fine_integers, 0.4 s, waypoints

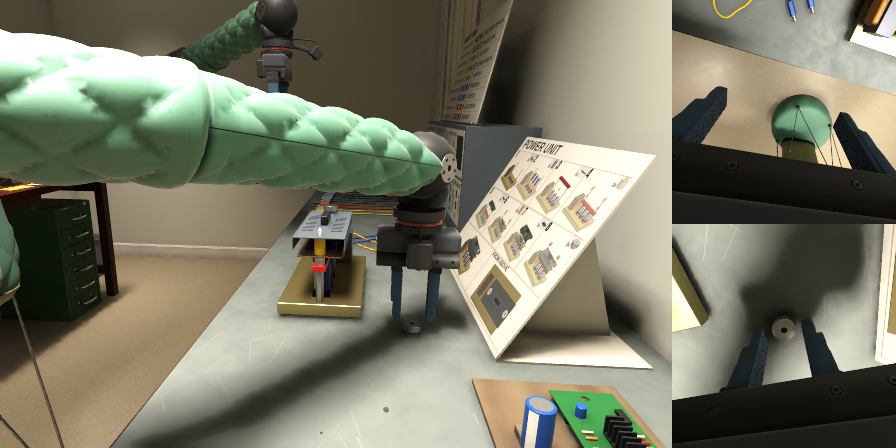R 931 -116 833, -1 -1 -100, 100 -5 -1, 36. L 672 314 1105, 0 0 -100, 0 -100 0, 110. Camera 841 -711 1107, -4 97 -24, 100 4 1
93081,-11619,83338,-22787,-21626,117,3610,67200,31425,110464,31414,3,-44,11000

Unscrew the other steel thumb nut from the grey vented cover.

92936,-11445,91587,-28058,-14230,48,3610,67196,31426,110473,31423,3,-25,11000
